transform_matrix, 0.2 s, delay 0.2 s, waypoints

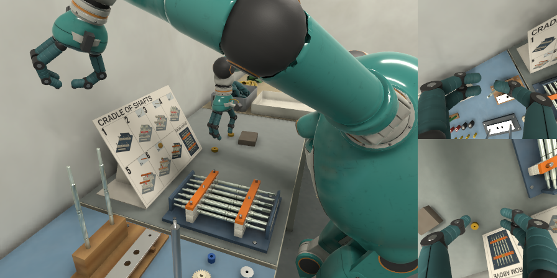R 451 -77 136, -2 0 -100, 39 92 -1, 53, tips 0 -39 146, 12 31 147, -12 31 147. L 615 410 410, 51 10 -86, -43 -83 -35, 19, tips 0 18 129, 12 -17 131, -12 -17 130. Base. Camera 153 796 554, 34 -83 -43, -93 -38 1
right matrix: -0.919 0.395 -0.019 0.451 0.395 0.919 -0.003 -0.077 0.017 -0.010 -1.000 0.136; gripper: 0.053; thumb: 0.000 -0.039 0.146; index: 0.012 0.031 0.147; middle: -0.012 0.031 0.147
left matrix: 0.748 -0.428 0.507 0.615 -0.542 -0.835 0.096 0.410 0.382 -0.346 -0.857 0.410; gripper: 0.019; thumb: 0.000 0.018 0.129; index: 0.012 -0.017 0.131; middle: -0.012 -0.017 0.130
base: 0.000 0.000 0.000

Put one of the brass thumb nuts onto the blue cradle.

right matrix: -0.979 0.205 -0.004 0.480 0.205 0.979 -0.005 -0.120 0.003 -0.006 -1.000 0.111; gripper: 0.044; thumb: 0.000 -0.031 0.144; index: 0.012 0.023 0.145; middle: -0.012 0.023 0.145
left matrix: 0.749 -0.428 0.507 0.615 -0.542 -0.835 0.096 0.410 0.382 -0.347 -0.857 0.410; gripper: 0.018; thumb: 0.000 0.019 0.129
